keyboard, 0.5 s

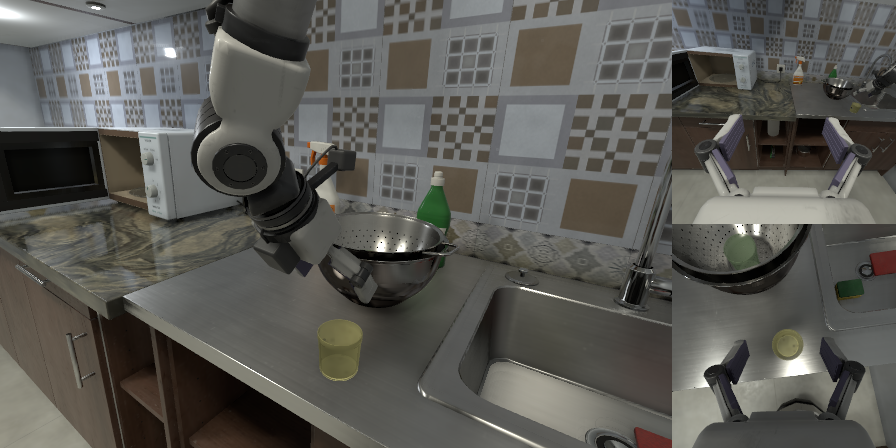R 5 191 391, 38 79 48, 78 1 -63, 88. L -769 -10 235, 58 7 81, 81 -4 -58, 96. Camera 327, 1 29 96, 100 -3 0

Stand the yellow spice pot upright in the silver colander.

R> a3 f14 s9
